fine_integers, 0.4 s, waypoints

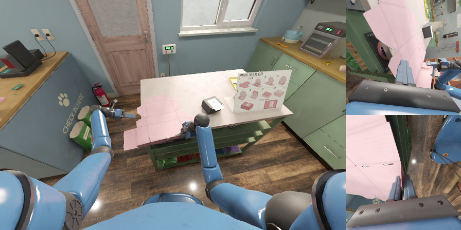R 484 -57 904, 15 37 -91, -95 -21 -24, 11. L 627 281 922, 19 -86 -48, -41 -51 76, 0. Base. Head 0 50. Camera 107 0 1558, 64 0 -77, 0 -100 0
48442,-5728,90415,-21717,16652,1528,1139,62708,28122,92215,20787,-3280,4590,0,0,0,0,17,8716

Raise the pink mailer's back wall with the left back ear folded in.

48457,-5727,90398,-21760,16640,1574,567,62814,29812,92239,19966,-22,3303,0,-1,-8,1,28,8719
